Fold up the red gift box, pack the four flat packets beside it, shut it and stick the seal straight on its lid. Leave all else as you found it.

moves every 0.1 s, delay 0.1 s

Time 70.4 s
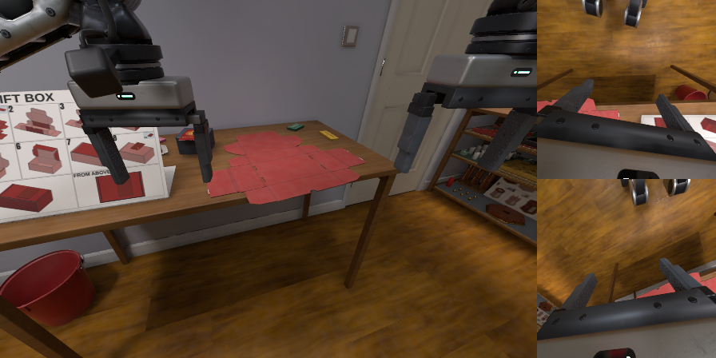C532 R559534309500600500400500497110e603484252 L462540312500600500400500497110e401514286 E498532

hold
R500498500 L500498500
R500493500e500493500 L500493500e500493500
R500487500e500486500 L500487500e500486500
R500481500e500481500 L500481500e500481500
R500476500e499479500 L500476500e501478500
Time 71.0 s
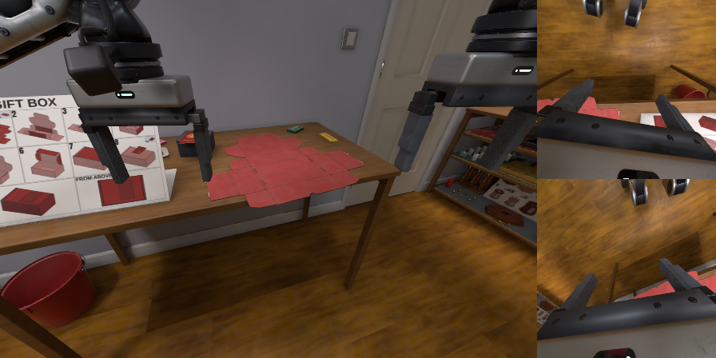C532 R559534309500600500400500497110e603484252 L462540312500600500400500497110e401515286 E498532

R500474500e499478500 L500474500e502477500
R500477500e499479500 L500477500e501478500
R500480500e500480500 L500480500e500480500
R500480500e500480500 L500480500e500480500
R500481500e500480500 L500481500e500481500
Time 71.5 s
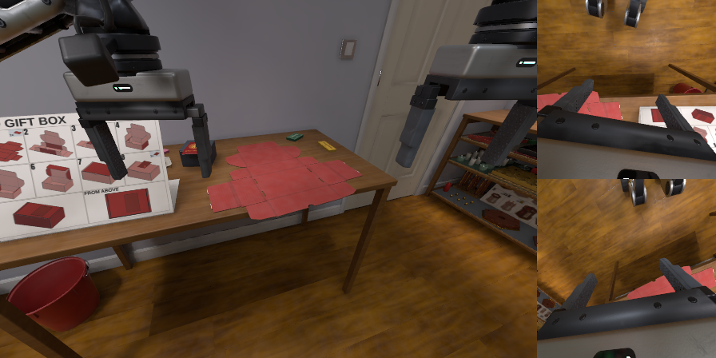C532 R559532309500600500400500497110e602484252 L462538312500600500400500497110e402514286 E498532

R500481500e500480500 L500481500e500481500
R500481500e500480500 L500481500e500480500
R500481500e501480500 L500481500e500480500
R500481500e501480500 L500480500e500480500
R500480500e500480500 L500479500e500479500
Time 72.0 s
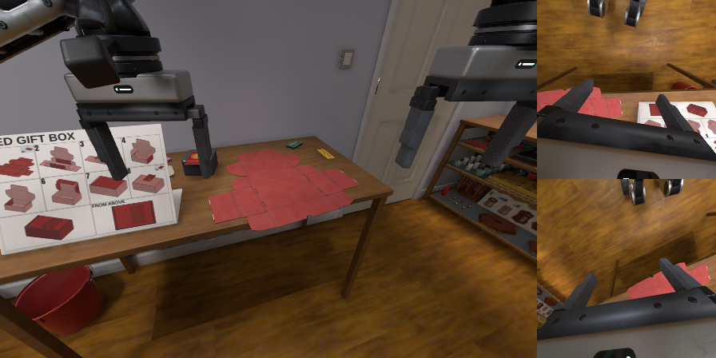C532 R559533309500600500400500497110e602484252 L462538312500600500400500497110e402515286 E498532

R500479500e500480500 L500479500e500480500
R500481500e500480500 L500481500e500481500
R500486500e501481500 L500486500e498483500
R500492500e502487501 L500493500e498489500
hold
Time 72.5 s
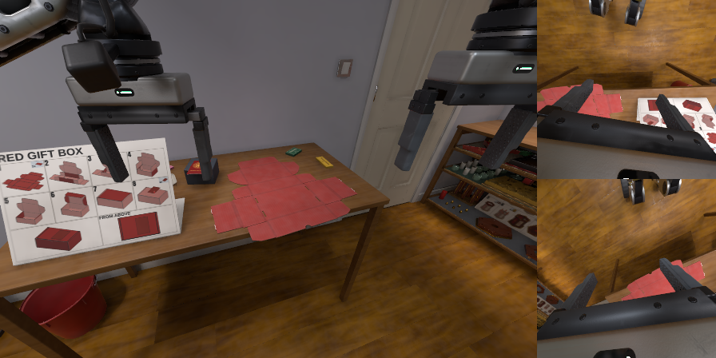C532 R559534309500600500400500497110e602484252 L462539312500600500400500497110e401515286 E498532

hold
hold
hold
L500499500
B501500496
B504500488
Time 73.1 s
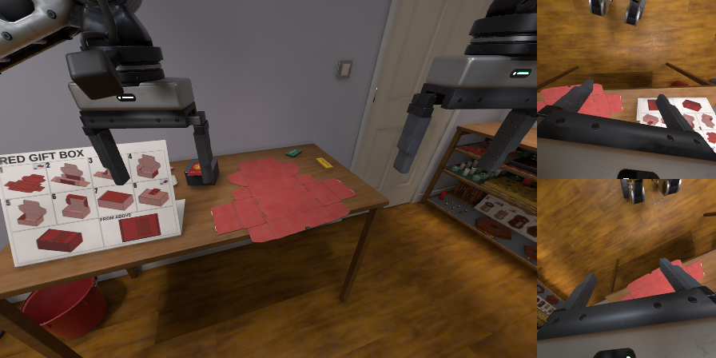C532 R559534309500600500400500497110e603484252 L462540312500600500400500497110e401515286 E498532

B508500479
B511500471
R501500500 B513499464
L501500500 B515499456
B518499449
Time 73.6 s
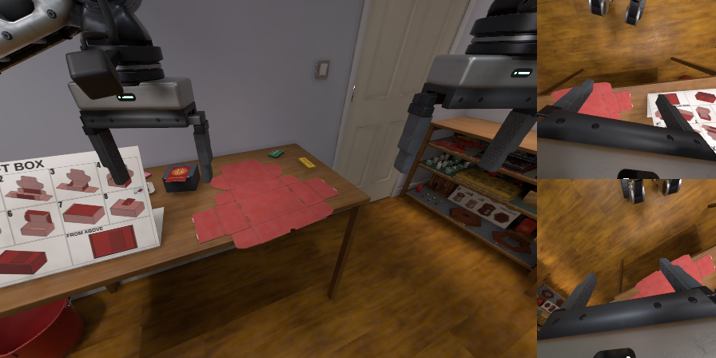C532 R559534309500600500400500497110e602484253 L462540312500600500400500497110e400515284 E498532

B521499442
L500500501 B523499436
R501501500 B524499431
B526498427
B527498423
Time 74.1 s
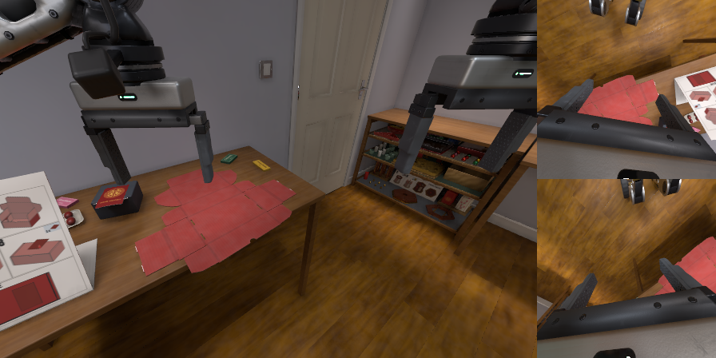C532 R559534309500600500400500497110e602484253 L462540312500600500400500497110e400515283 E498532

B528498420
B529498418
B529498417
L501500500 B529498417
B529498418
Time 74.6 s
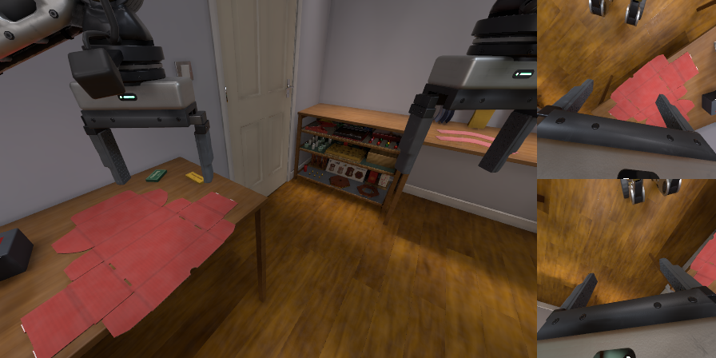C532 R559535309500600500400500497110e602484253 L462540312500600500400500497110e399515282 E498532

B529498420
B528498422
B526498425
B525498429
B523498434
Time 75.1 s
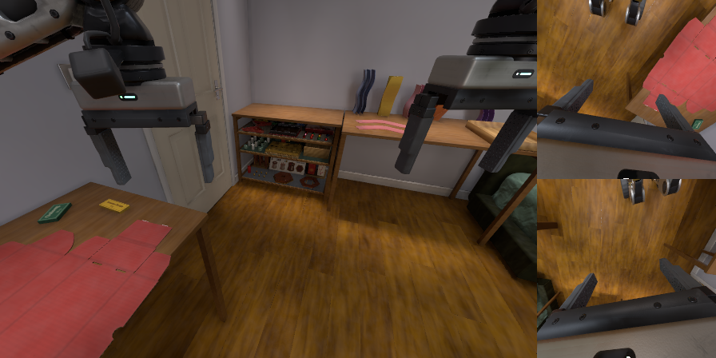C532 R559534309500600500400500497110e602484253 L462540312500600500400500497110e400515283 E498532

B521499440
B519499446
B517499453
L499500500 B514499460
B511500468
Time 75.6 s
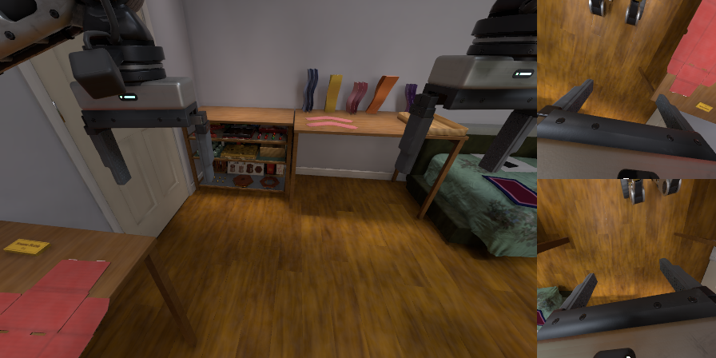C532 R559534309500600500400500497110e603484252 L462540312500600500400500497110e400514284 E498532

R499499500 B508500476
B506500485
R499500500 L499500499 B503500493
B505500503
B513500514
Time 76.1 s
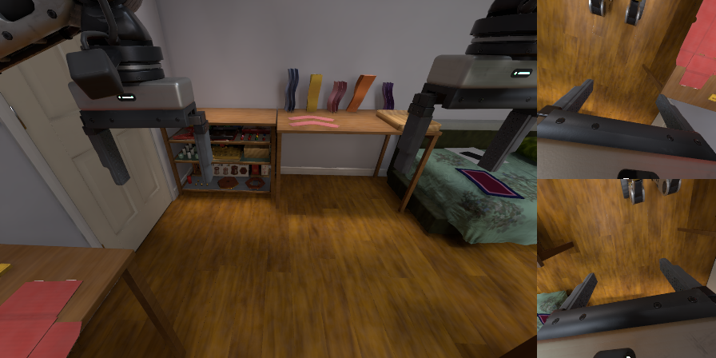C532 R559534309500600500400500497110e603484252 L462540311500600500400500497110e401515286 E498532

L500500501 B525501527
R499501503 L499501503 B537502538
B547502547
B554502555
B560503562
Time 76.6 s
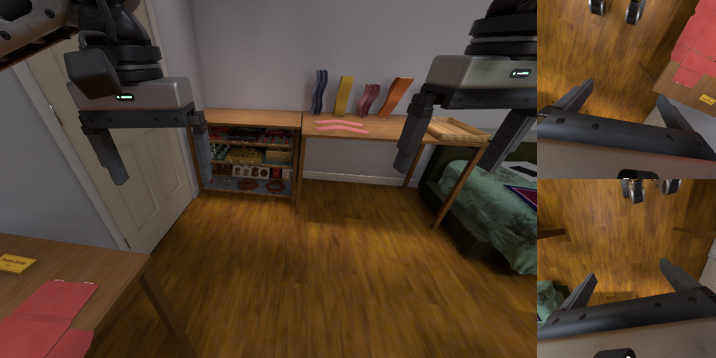C532 R558534309500600500400500497110e603484247 L462540312500600500400500497110e402515286 E498532

R499500501 B564504567
B566504569
R499500501 L499500500 B565504568
B563504566
B559504562
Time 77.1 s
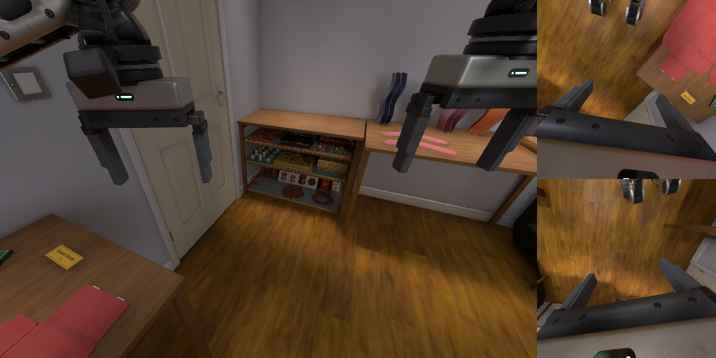C532 R558534309500600500400500497110e602484252 L462540311500600500400500497110e401515286 E498532

B553503556
B545502547
B536501537
B525501526
R501499498 L501500499 B514501515
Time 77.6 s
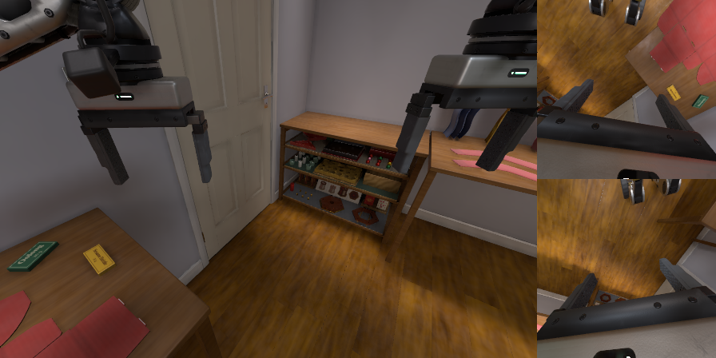C532 R558534309500600500400500497110e603483250 L462540311500600500400500497110e402515285 E498532

R501499497 B504500507
B500500507
R501500499 L501499499 B499500514
B500500523
B500499531
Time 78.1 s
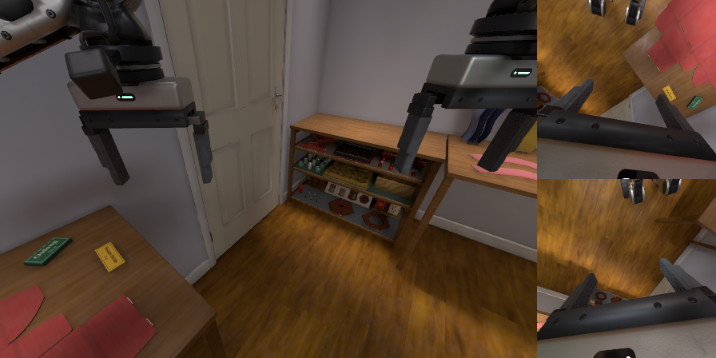C532 R559534309500600500400500497110e603484251 L462540311500600500400500497110e402515287 E498532

B500500539
R499500500 B500500547
L498500500 B500500554
R499500501 B499500560
B499500565
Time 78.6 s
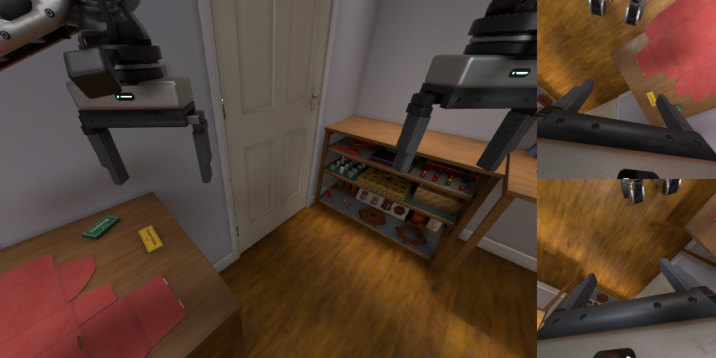C532 R558534309500600500400500497110e603484250 L462540311500600500400500497110e403515289 E498532

B499500569
B499500574
B499500578
B499500580
B499500581
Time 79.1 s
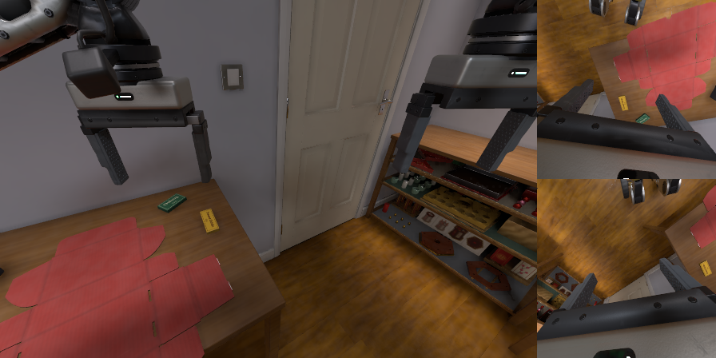C532 R558534309500600500400500497110e603484249 L462540311500600500400500497110e403515289 E498532

B499500583
B498500583
R499500500 B498500582
B499500580
R500500500 B499499578
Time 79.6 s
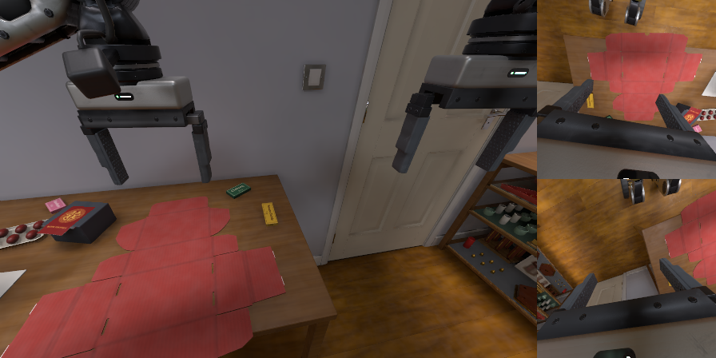C532 R558534309500600500400500497110e603484249 L462540311500600500400500497110e403515289 E498532

B499499575
B499500570
B499500565
B499500560
B500500554
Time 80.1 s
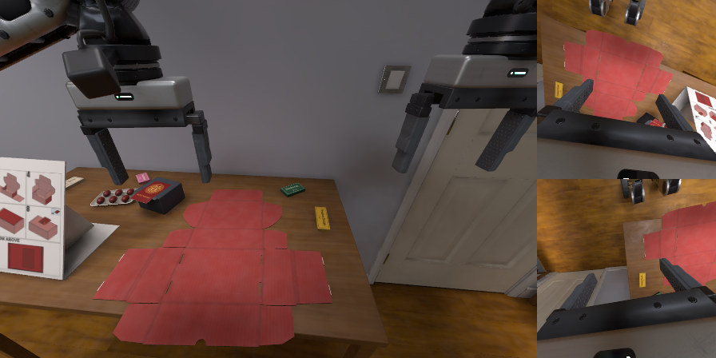C532 R558534309500600500400500497110e603483250 L462540311500600500400500497110e403515289 E498532

B500500547
R501500500 B499500540
L501500500 B499500533
B500500524
B500500516
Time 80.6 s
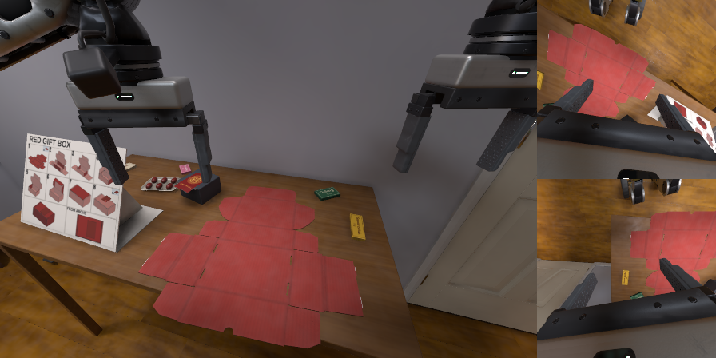C532 R558534309500600500400500497110e603484251 L462540312500600500400500497110e402515287 E498532

R501501500 B500500508
R501500499 L501500500
hold
hold
hold
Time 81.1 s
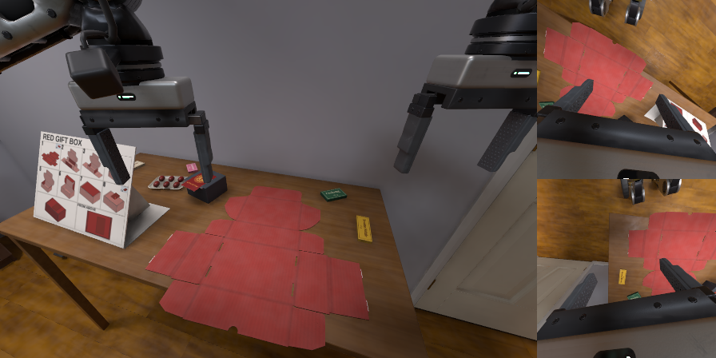C532 R559534309500600500400500497110e603484252 L462540312500600500400500497110e401515286 E498532

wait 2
R501500500500502501500
R502500499500505502500
R504501498500508503500
R505501497500511504500
R506501496499515506500
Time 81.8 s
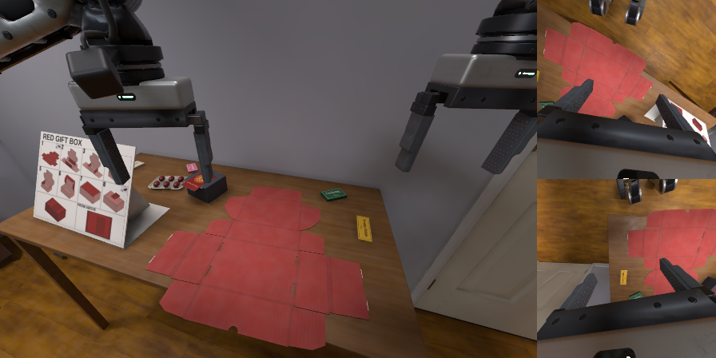C532 R560534309497600500400497504110e604485251 L462540312500600500400500497110e401515287 E498532

R506501495498518507500
R507502495498520508500
R507503495498522509500
R506504494496524511500
R505504493494526513500
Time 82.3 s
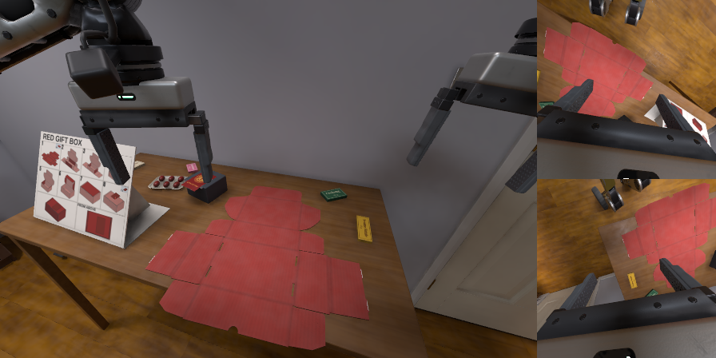C532 R563535307486599501407486533110e610490245 L462540312500600500400500497110e401515287 E498532

R505505494493528514500
R504507494491530514500
R504509494489530515500
R503512495486531516500e518533490
R503516497484531516500e518539493
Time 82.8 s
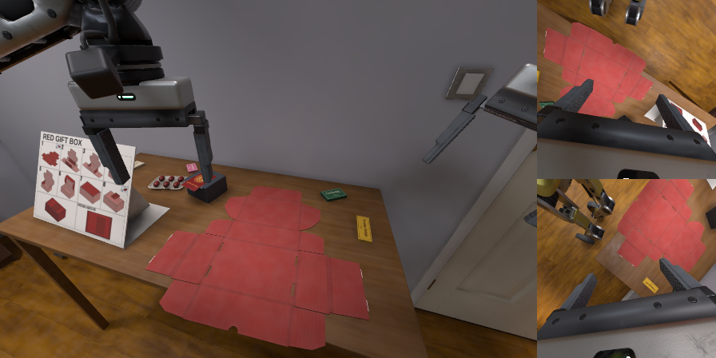C532 R565539303459591503447474581110e619501238 L462540312500600500400500497110e401515287 E498532

R502521499481530516500e516543496
R498524499478528516500e513546499
R491526500476526515500e510549504
R484527500474524515500e507548508
R476526499472521514500e501548513
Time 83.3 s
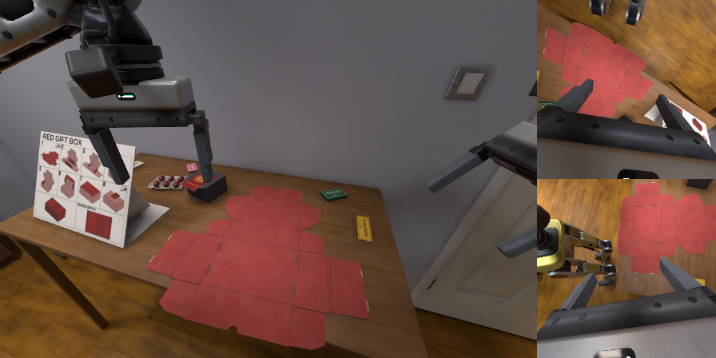C532 R565550302434575501503501600110e627525236 L462540312500600500400500497110e401515287 E498532

R469524500471517513500e497548520
R466523502469515510500e493549523
R466522507469513506500e488543530
R467524515470513502500
R468527522471513497500
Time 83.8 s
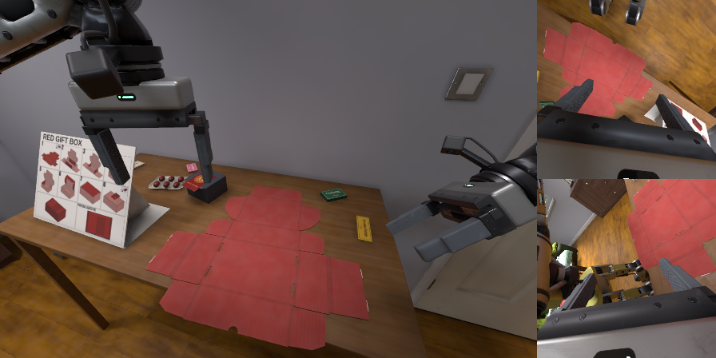C532 R548563303418556488527556578110e625551248 L462540312500600500400500497110e401515287 E498532

R467529525473512491500
R464529525475511487500e471516546
R461527522477510483500e469507546
R461525519480510480500e467500545
R462523517484510478500e465494543
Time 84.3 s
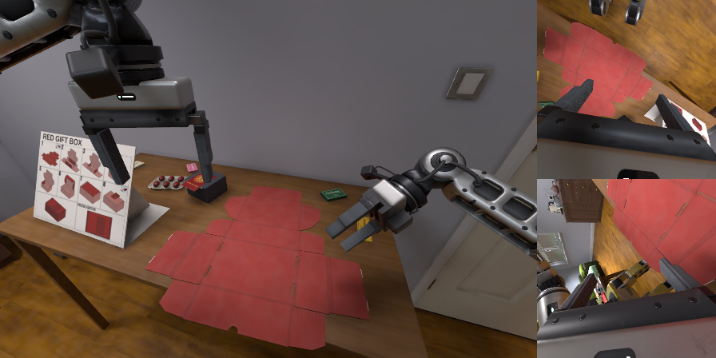C532 R529578316425561476552578535110e610563272 L462540312500600500400500497110e401515287 E498532

R465521515488510476500e464489540
R469518515492511475500e464484536
R474515515496511475500e465482531
R478513515499512476500e467478527
R483510515502512477500e468477523
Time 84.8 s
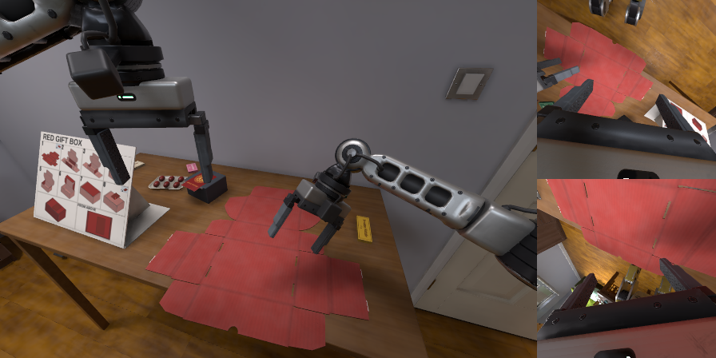C532 R511589324452583473585551507110e591557293 L462540312500600500400500497110e401515287 E498532

R487507515505512478500e471477518
R490504515507512480500e472478515
R493502515507511483500e476480511
R496500515508510486500e479480509
R498499513508508488500
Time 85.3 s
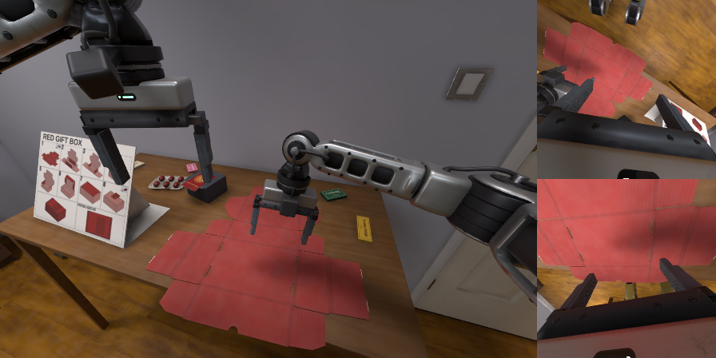C532 R505593333483598487598515489110e575545302 L462540312500600500400500497110e401515287 E498532

R498498511507507490500
R499497509505505493500
R500498506504504495500
R500499503e496495501
Re500494500
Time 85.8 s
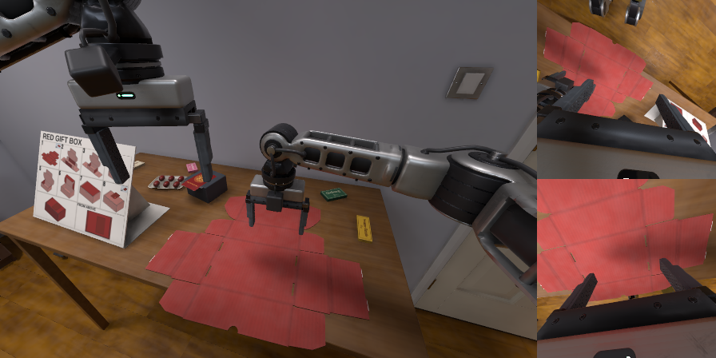C532 R504591338499600499598501478110e568539305 L462540312500600500400500497110e401514287 E498532

hold
hold
hold
R499511500500500500480 L501520504500487496460e491506496
R497522501 L503540508499474493460e484514493
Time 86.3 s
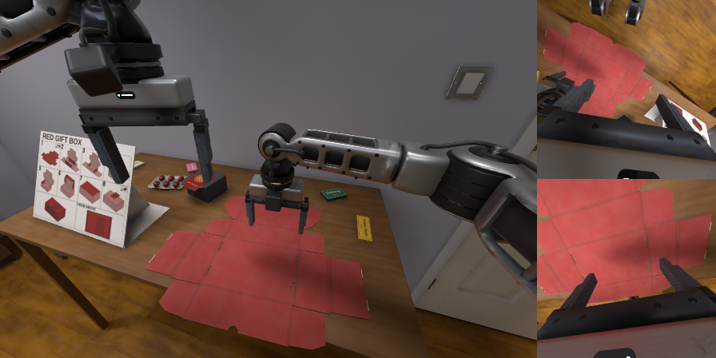C532 R504591338500600500597500477110e568537305 L462540312500600500400500497110e401514287 E498532

R496527501 L503552505499470491460
R496525501 L505554499500470490460
R497525500 L506556492501471489460
R497525501 L507557488502473489470
R497525501 L507556485502475489500
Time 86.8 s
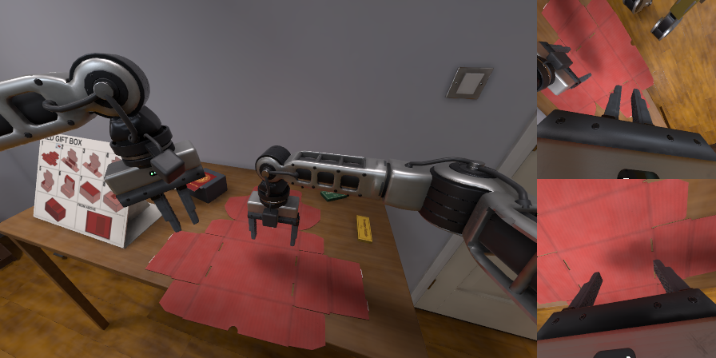C532 R502604339500600500597500477090e565544305 L464566312516599503416515448018e391527282 E498532

R496525500 L507555483501477489500
R497525501 L506554481502479489500
R497524501 L506554480502480489500e488526480
R498519500 L507553478502481489500e489526480
R500514500 L507553477502483489500
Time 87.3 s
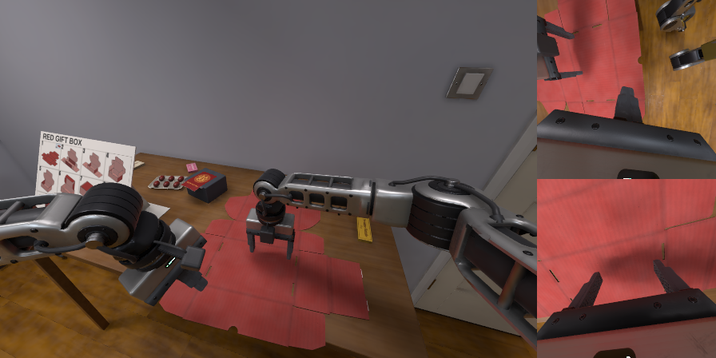C532 R500618339500600500597500477090e562551304 L468597303531594517450531419000e382543271 E498532

R500511500 L506553477503484489500
R500510500 L505548479503486489500
R500507500 L503529486502492493500
L500510495
hold
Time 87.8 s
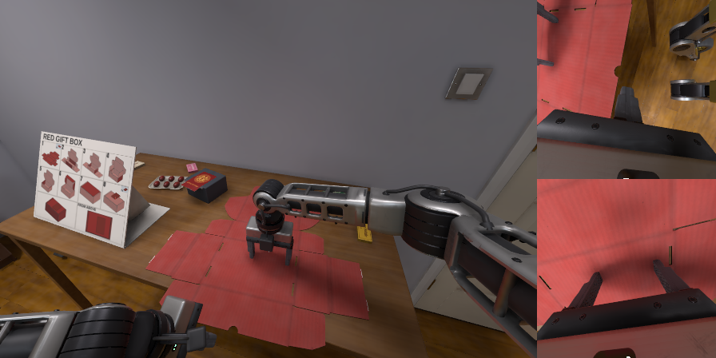C532 R500623340500600500597500477090e561553304 L471621292542586529479541411000e379558261 E498532

hold
hold
hold
L500500502
hold
hold
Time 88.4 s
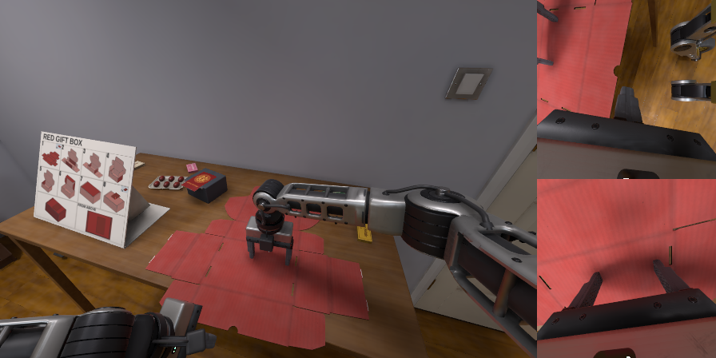C532 R500623339500600500597500477090e561553304 L471622292542586530479541411000e379558261 E498532

hold
R500510500500500499500 L500515507
R500516500500500498500 L500527512
R501517500 L501524513
R501517500499500498500 L501513512
L501502511
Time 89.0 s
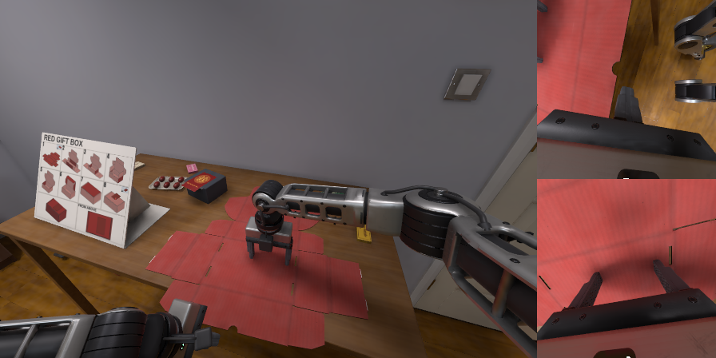C532 R500623340500600501597500477090e560554305 L471629296542586530479541411000e381562263 E498532

L502493510
L501488508
L501484506
L503480507500499501500e501490508
L506478509500499502500
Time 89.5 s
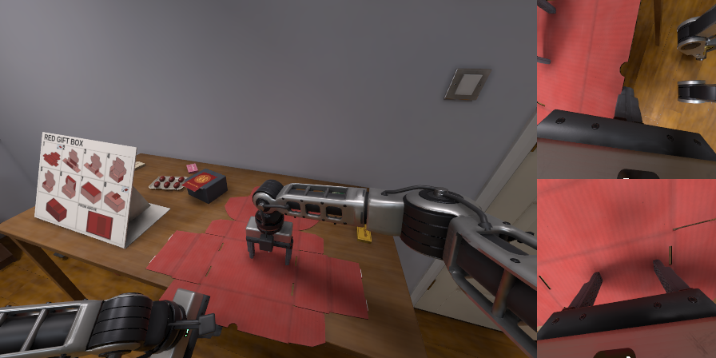C532 R500623340500600500597500477090e560554305 L472626299542586529479541411000e382560265 E498532

L505478511500499503500
L503480513500498505500
L500479519500497507500
L498478525500497507500
L496481531500498505500
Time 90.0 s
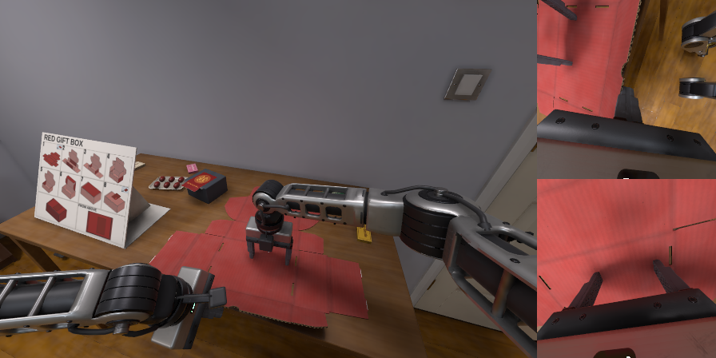C532 R500623340500600500597500477090e560554305 L473615304533589530479538410000e385556272 E498532

L494487535
L493493537499500499500
L494498538498501496500
L493505537496502494500
L493512534494503493500
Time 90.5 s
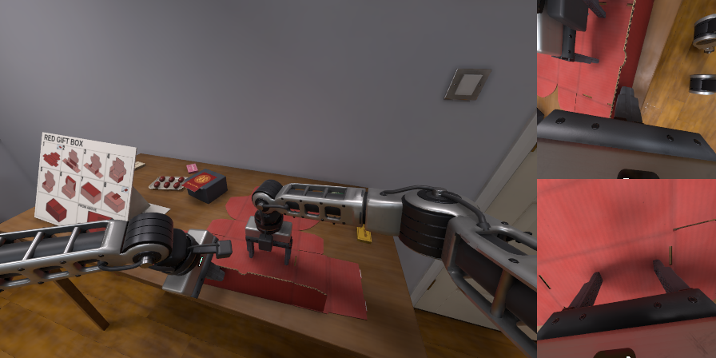C532 R500623341500600501597500476090e560554305 L471609320532591528479536409000e388552277 E498532

L494520530491502494500
L495525524490501497500e513506512
L496519515494500499500
L495515510498499501500
hold
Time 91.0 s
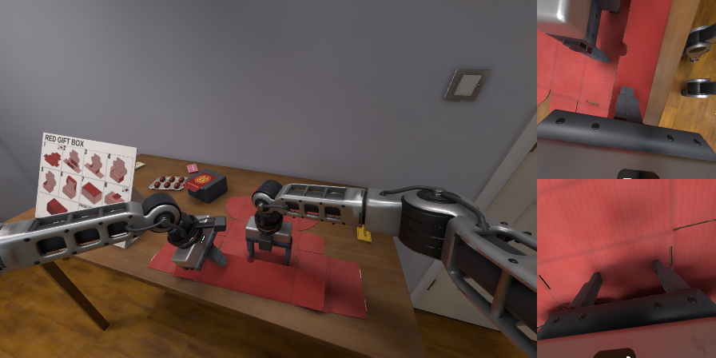C532 R500624341500600501597500476090e560554305 L471615332542590513477525406000e391553281 E498532

L494510507500498503500
R502517498 L493500501498497509500
L492489493495496516500
L492481482493496518500
R502516498 L494480472494497517500
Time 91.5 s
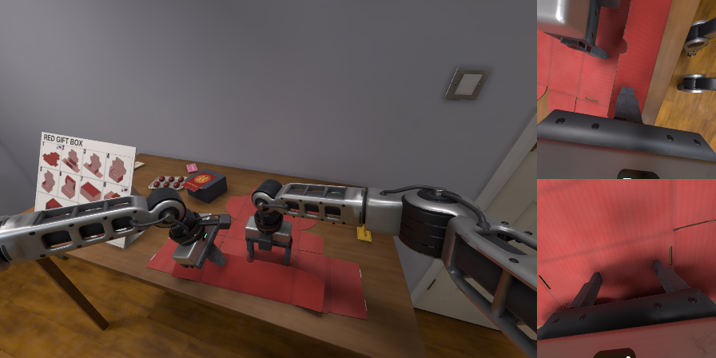C532 R500623341500600501597500476090e560554305 L469613330531594511477518404000e393550283 E498532

R502512498499499499500 L492487464495498517500
R502506498499499500500 L491494462495499516500
R502498498 L495490475495500512500
R503489499500499501460 L500483491496500508540
R507479504502500507460 L502486505497500504540
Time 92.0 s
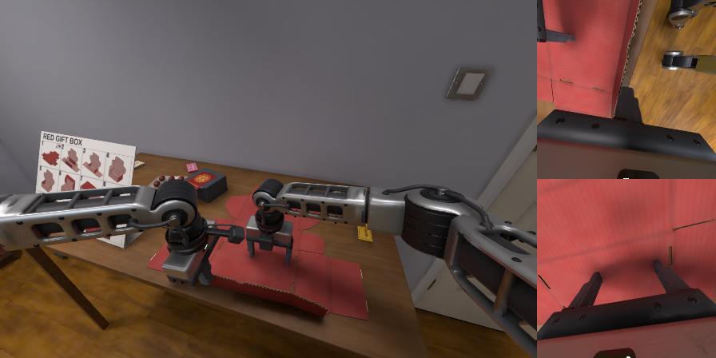C532 R500623339500600500597500477090e561553304 L466605313504600502477503403000e396543286 E498532

R514474507503500512460 L503493513499500501540
R521475508503500514485 L502498510500500500521
R525475507503499515500 L501500503
R529475505503499516500
R530478503503500514500 L500501500
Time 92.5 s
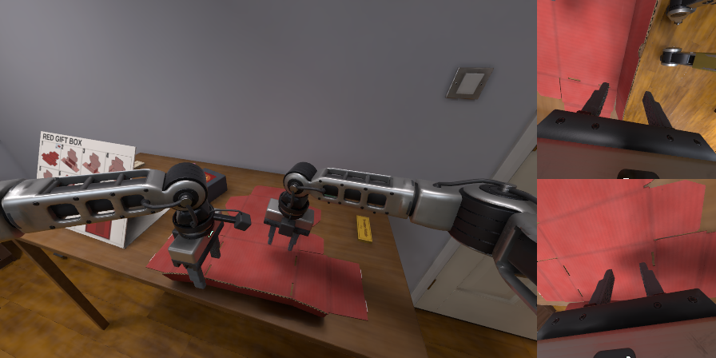C532 R507612342483598505596518477045e580550300 L467601316500600500477500403060e400541289 E498532

R519487502502500509500
R506496500
hold
hold
hold
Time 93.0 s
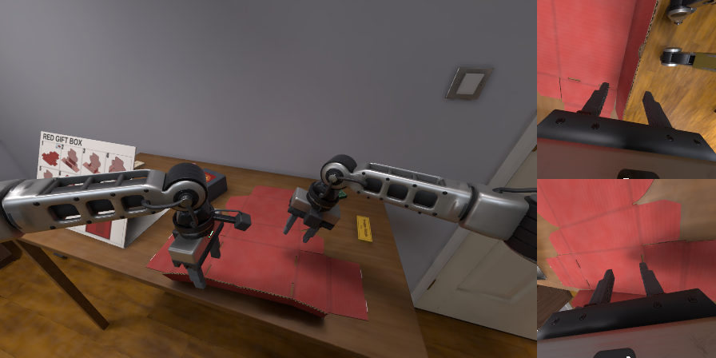C532 R517604343466594508592535479045e592549294 L467601316500600500477500403060e400541289 E498532

hold
hold
L500501499
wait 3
R510498502500499506500 L499516501
R520496505501498513500 L498531503500501500490
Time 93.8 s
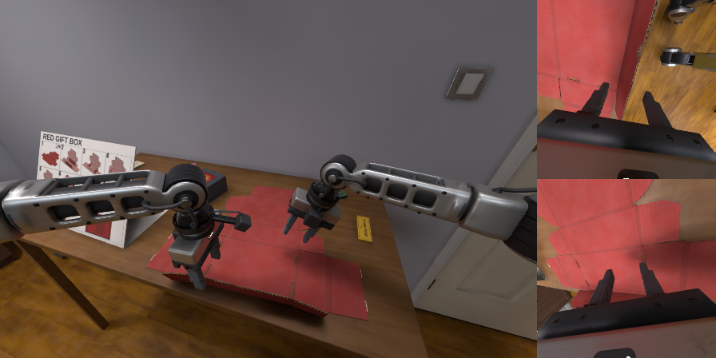C532 R517604343466594508591535480045e592549294 L467601316501600501477501403060e400541289 E498532

R526495506501498515500 L500537506e504514501
R525494505502498515500 L501534508500500500485
R524493505502498515500 L502530508500500500500
R525494505502498515500 L502525506500500500478
R525494505501498515500 L501515504
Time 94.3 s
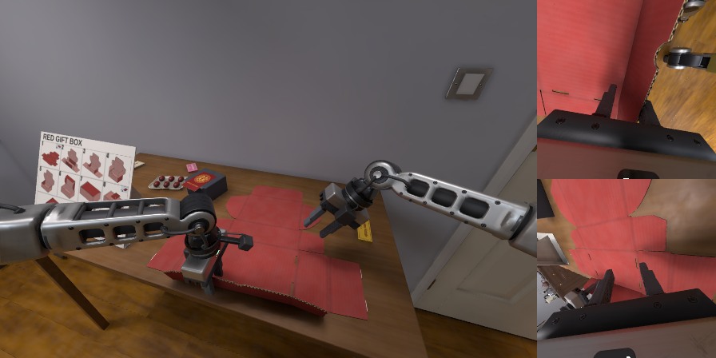C532 R530600346441580509579559484045e604553284 L467619319500600500476500403020e402549290 E498532

R525494505501498515500 L500507500500500500493
R524496505502498515500 L500502499500500500486
R524499504502498515500
R525503504501498515500 L504500497
R525505505502498515500 L510500494500499500500
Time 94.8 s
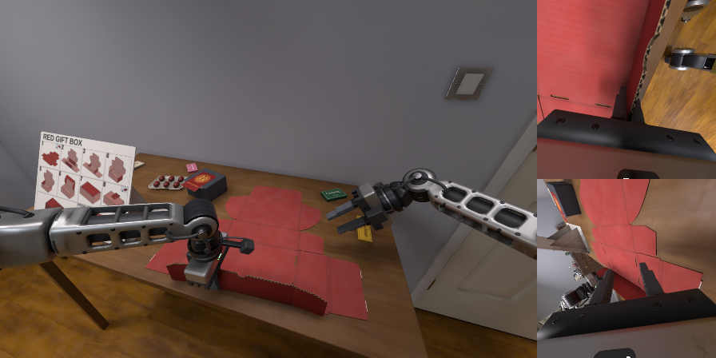C532 R544599348421561509560579489045e610558276 L467622320500600500477500403003e403550290 E498532

R524505505502498514500 L520500490500499500500
R525505504502498514500 L527500487500498500500
R525506504502498514500 L533500483500498500500
R525506504501497514500 L534500482500498500500
R523504504501498513500 L530500484499498500500
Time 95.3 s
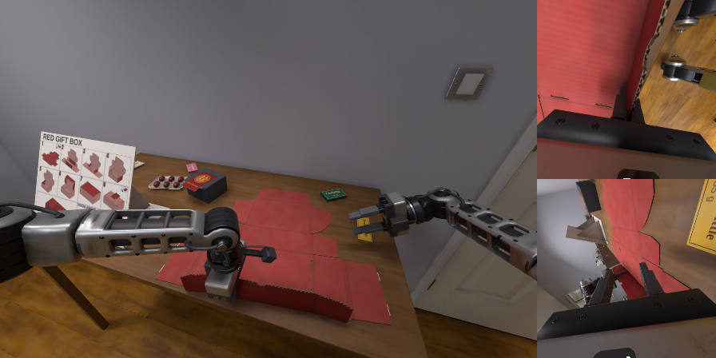C532 R558601350407537507536593494045e607565275 L480622313500600500481501402003e410552294 E498532

R521504504502498512500 L525500487499498500500
R515503503501499509500 L521500489500499500500
R506502501 L516500491500499500500
R502500500500500501500 L510500494
hold
